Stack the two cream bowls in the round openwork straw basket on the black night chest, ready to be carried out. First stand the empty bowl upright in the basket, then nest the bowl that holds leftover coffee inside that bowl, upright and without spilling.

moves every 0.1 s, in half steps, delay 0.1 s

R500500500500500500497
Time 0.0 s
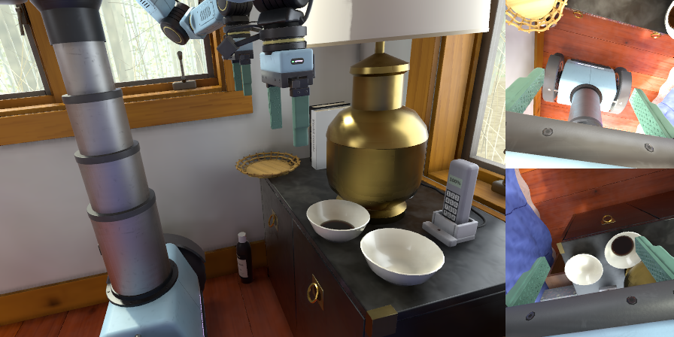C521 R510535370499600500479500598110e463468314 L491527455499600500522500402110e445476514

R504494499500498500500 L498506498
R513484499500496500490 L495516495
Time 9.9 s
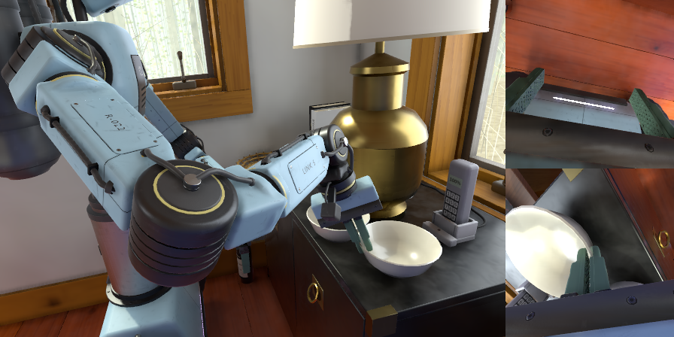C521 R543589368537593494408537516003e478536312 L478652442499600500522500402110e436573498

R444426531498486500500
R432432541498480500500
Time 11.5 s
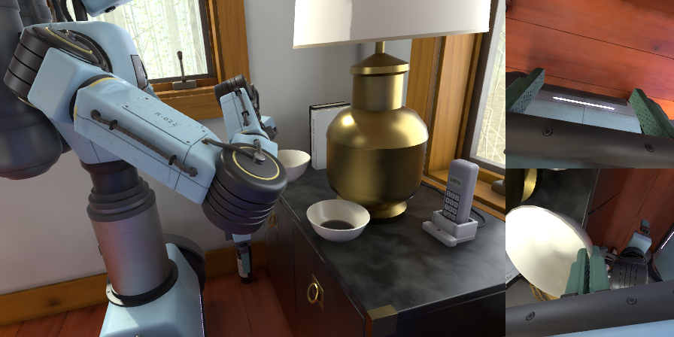C521 R503574430526593526435537433003e493543344 L478652442499600500522500402110e436573498

R506506608500464500500
R508510608502466498500
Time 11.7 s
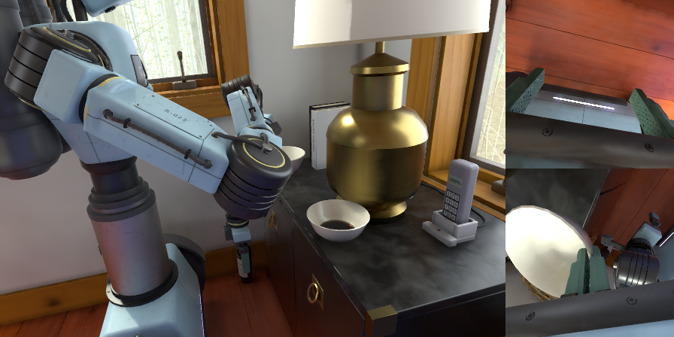C521 R504574442522593529445536424003e496542354 L478652442499600500522500402110e436573498

R510514608502468498500
R511518611502470498500
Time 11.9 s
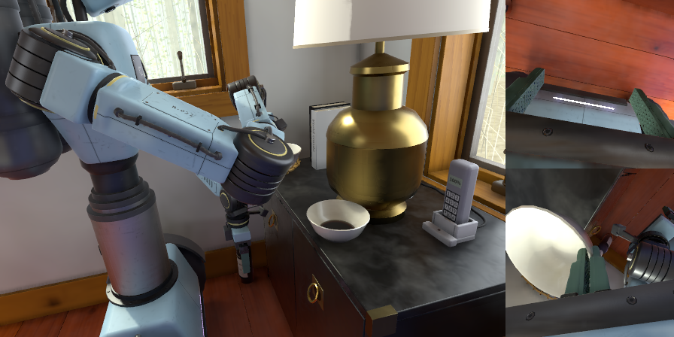C521 R505576454518593531455536418003e497542364 L478652442499600500522500402110e436573498

R510522608502474500500
R508526606502478500500
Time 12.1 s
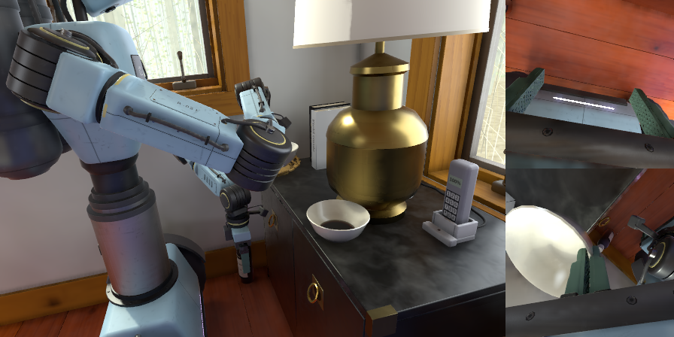C521 R506579466514593533463536414003e497541374 L478652442499600500522500402110e436573498

R508532604502480498500
R507538600502484498500
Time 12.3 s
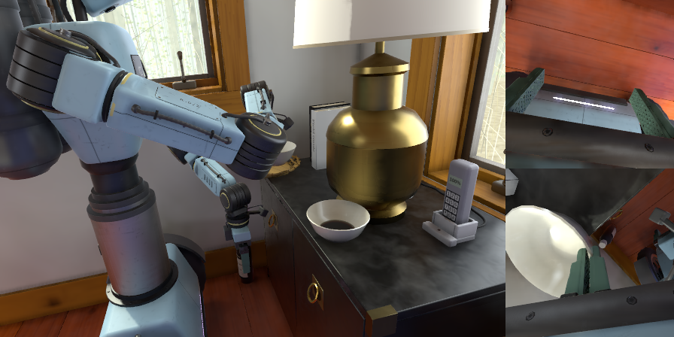C521 R506582477512593534470536412003e495540384 L478652442499600500522500402110e436573498

R507540593502488498500
R504538579502492498500
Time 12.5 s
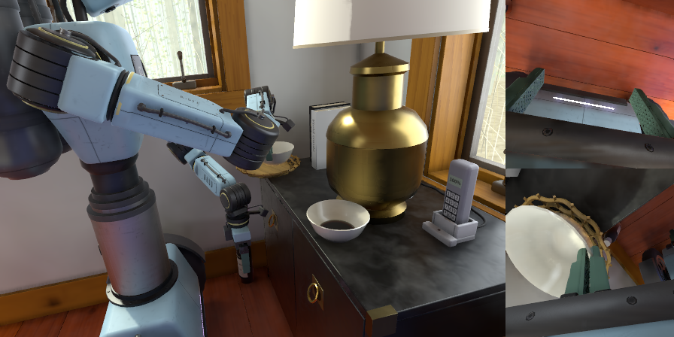C521 R507587487510593535475536410003e492539394 L478652442499600500522500402110e436573498

R503532562
R501524541
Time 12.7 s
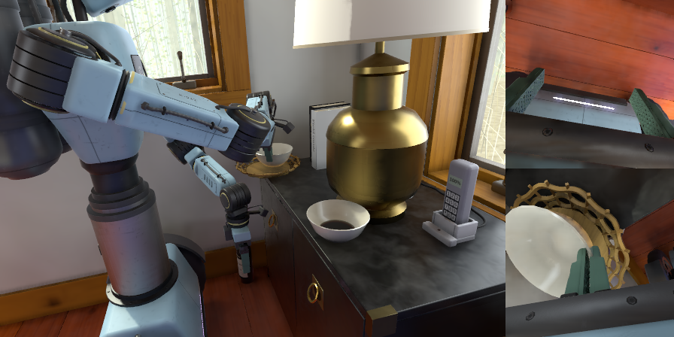C521 R507590494510593535477536410003e489538401 L478652442499600500522500402110e436573498

R501514525
R502506511
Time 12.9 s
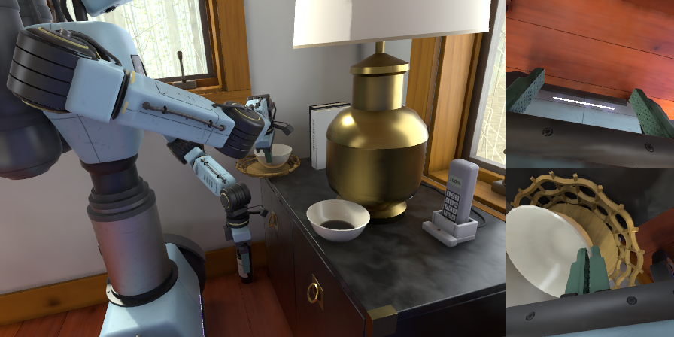C521 R507592497510593535477537410003e487538404 L478652442499600500522500402110e436573498

R502502502500500500500
hold
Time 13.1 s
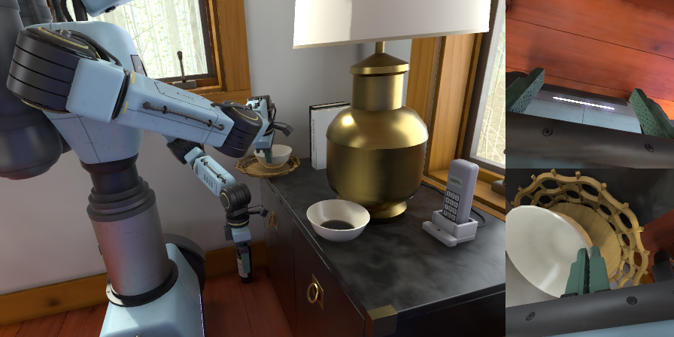C521 R507593498510593535476537410003e487538405 L478652442499600500522500402110e436573498

hold
R500498500502500500500
R502502500
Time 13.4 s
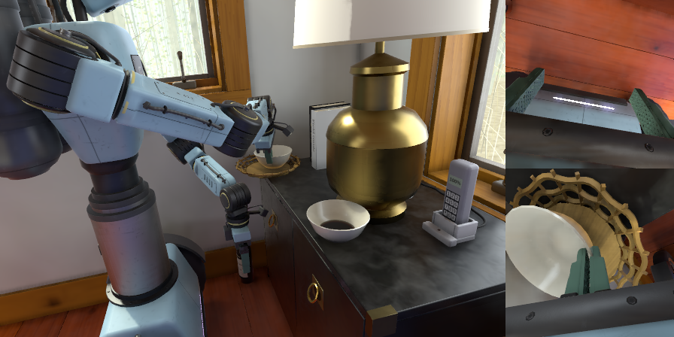C521 R507593498510593535477536410003e487538405 L478652442499600500522500402110e436573498

R502508498
R502510498
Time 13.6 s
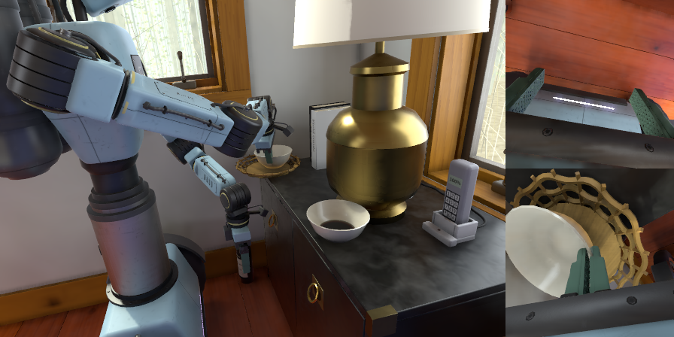C521 R507593498509593535477537410003e486538405 L478652442499600500522500402110e436573498

R502510498
R500508500
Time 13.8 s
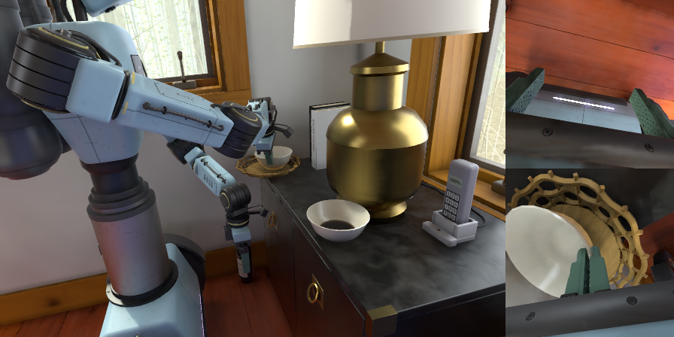C521 R508594497509593535476537410003e486539405 L478652442499600500522500402110e436573498

R498506500
R500506500
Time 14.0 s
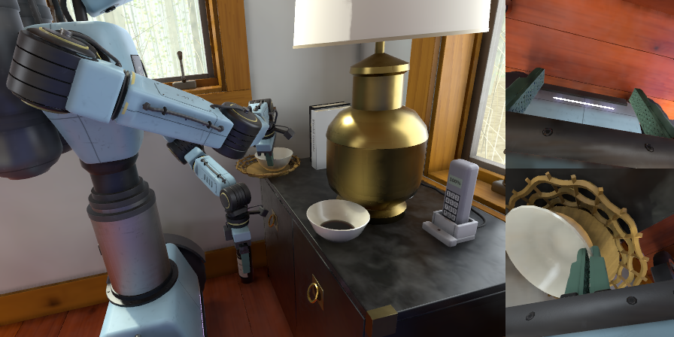C521 R508595497509593535476537410003e486539405 L478652442499600500522500402110e436573498

R500506500
R500498500
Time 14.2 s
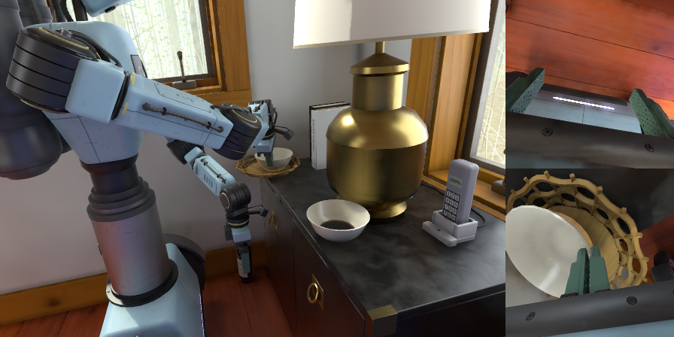C521 R508595497509593536477537410003e486539405 L478652442499600500522500402110e436573498

hold
hold
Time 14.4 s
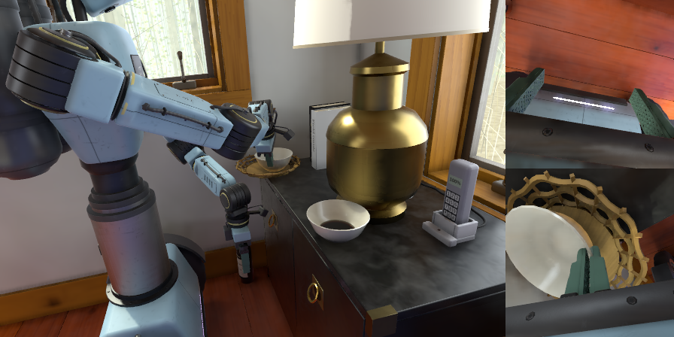C521 R508595497509593536476537410003e486539405 L478652442499600500522500402110e436573498

hold
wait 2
R500500500500500500512
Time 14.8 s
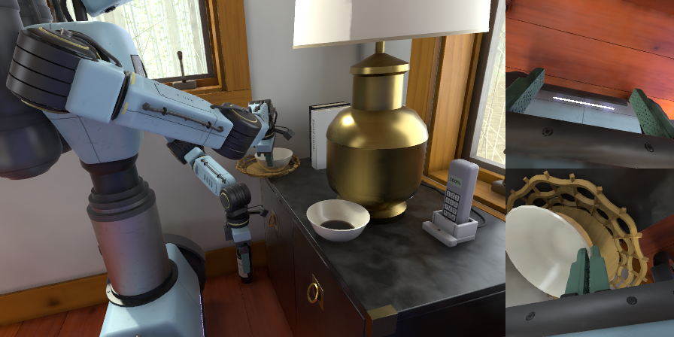C521 R508595497509593535476537410003e486539405 L478652442499600500522500402110e436573498

hold
hold
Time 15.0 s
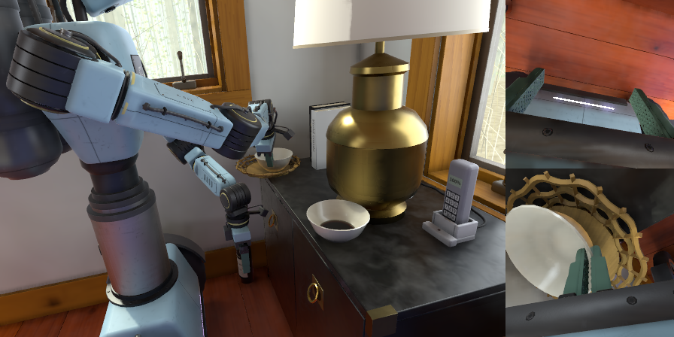C521 R508595497509593535476536410015e486539405 L478652442499600500522500402110e436573498

hold
R500500500500500500505
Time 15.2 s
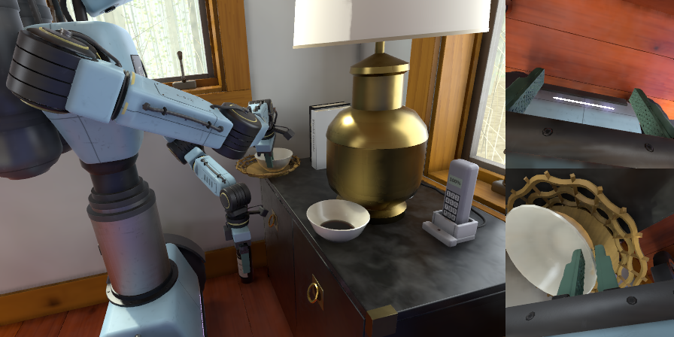C521 R508595497509593535476537410015e486539405 L478652442499600500522500402110e436573498

R500498498
R500492498500500500506
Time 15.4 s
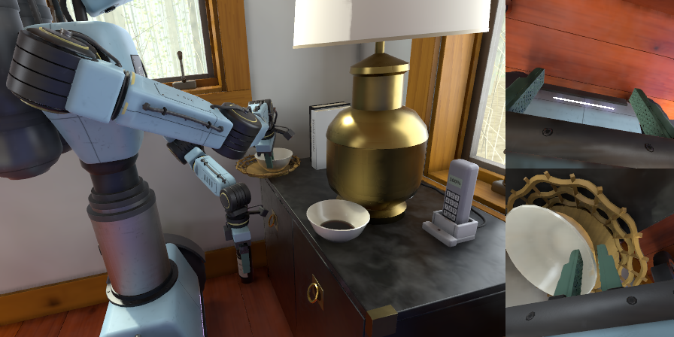C521 R508595497509593535477537410020e486539405 L478652442499600500522500402110e436573498

R499482494
R496472489500500500508
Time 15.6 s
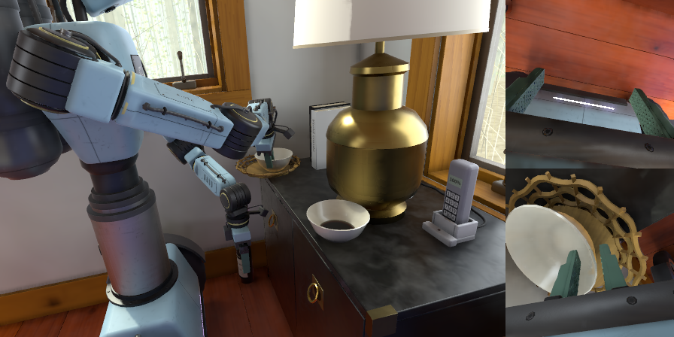C521 R507593497509593535476537410026e487539404 L478652442499600500522500402110e436573498

R496464481
R498458471500502500506
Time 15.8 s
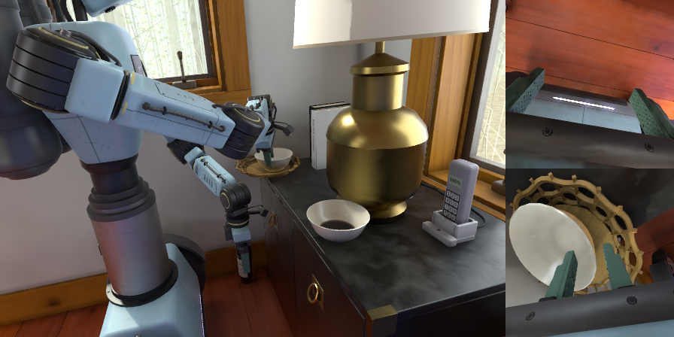C521 R507590495509593535477537410034e489538402 L478652442499600500522500402110e436573498

R505460446500506500500
R509468422500508500500
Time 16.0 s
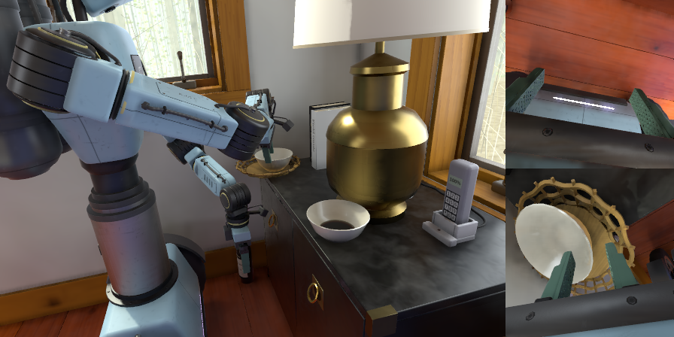C521 R507585490510593535475537411040e492538396 L478652442499600500522500402110e436573498

R515480403500514500500
R517490393500520502500
